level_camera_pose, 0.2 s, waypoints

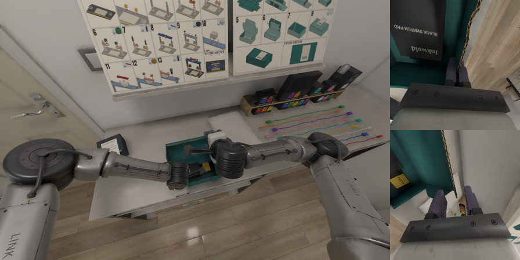R 58 430 268, -20 62 76, -17 -78 60, 40. L -61 635 139, 0 100 0, 25 0 -97, 3. Base. Head -14 54. Camera 671, 0 81 59, 100 0 0
R515608317480562576483422560040 L485659285500600500525500403003 B500500500 E500500

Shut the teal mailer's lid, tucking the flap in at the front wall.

R511603318483575564480434573040 L485659285500600500525500403000
